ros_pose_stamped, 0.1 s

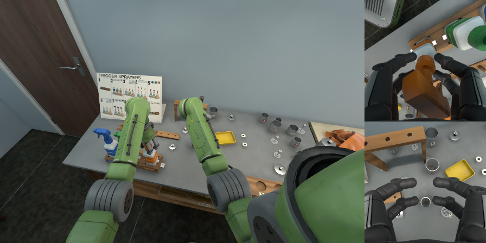R 624 -335 199, 41 -40 -82, -70 -71 0, 25, tips 18 -21 131, 18 20 130, -18 20 130, -18 -20 130. L 579 -45 169, 0 0 -100, 90 44 0, 30, tips 18 23 146, 18 -23 146, -18 -23 146, -18 23 147. Base. Head -22 48. Camera 108 -31 840, 62 -25 -74, -37 -93 0
right_pose: {position: {x: 0.6245, y: -0.3350, z: 0.1985}, orientation: {x: 0.882, y: -0.361, z: 0.280, w: 0.115}}
right_gripper: {position: 0.0247}
right_thumb: {thumb_x: 0.0184, thumb_y: -0.0206, thumb_z: 0.1307}
right_index: {index_x: 0.0184, index_y: 0.0201, index_z: 0.1304}
right_middle: {middle_x: -0.0184, middle_y: 0.0201, middle_z: 0.1304}
right_ring: {ring_x: -0.0184, ring_y: -0.0201, ring_z: 0.1304}
left_pose: {position: {x: 0.5794, y: -0.0451, z: 0.1694}, orientation: {x: -0.531, y: -0.847, z: 0.001, w: 0.000}}
left_gripper: {position: 0.0299}
left_thumb: {thumb_x: 0.0181, thumb_y: 0.0230, thumb_z: 0.1460}
left_index: {index_x: 0.0184, index_y: -0.0229, index_z: 0.1462}
left_middle: {middle_x: -0.0184, middle_y: -0.0229, middle_z: 0.1463}
left_ring: {ring_x: -0.0184, ring_y: 0.0230, ring_z: 0.1465}
base: {forward: 0.0000, left: 0.0000, turn_left: 0.000}
head: {pan: -0.382, tilt: 0.835}

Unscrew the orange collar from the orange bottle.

right_pose: {position: {x: 0.6243, y: -0.3349, z: 0.1987}, orientation: {x: 0.882, y: -0.361, z: 0.280, w: 0.115}}
right_gripper: {position: 0.0249}
right_thumb: {thumb_x: 0.0184, thumb_y: -0.0206, thumb_z: 0.1308}
right_index: {index_x: 0.0184, index_y: 0.0203, index_z: 0.1305}
right_middle: {middle_x: -0.0184, middle_y: 0.0203, middle_z: 0.1305}
right_ring: {ring_x: -0.0184, ring_y: -0.0203, ring_z: 0.1305}
left_pose: {position: {x: 0.5802, y: -0.0448, z: 0.1693}, orientation: {x: -0.652, y: -0.758, z: 0.001, w: 0.001}}
left_gripper: {position: 0.0307}
left_thumb: {thumb_x: 0.0186, thumb_y: 0.0234, thumb_z: 0.1460}
left_index: {index_x: 0.0184, index_y: -0.0234, index_z: 0.1462}
left_middle: {middle_x: -0.0184, middle_y: -0.0222, middle_z: 0.1462}
left_ring: {ring_x: -0.0184, ring_y: 0.0223, ring_z: 0.1464}
base: {forward: 0.0001, left: 0.0000, turn_left: 0.000}
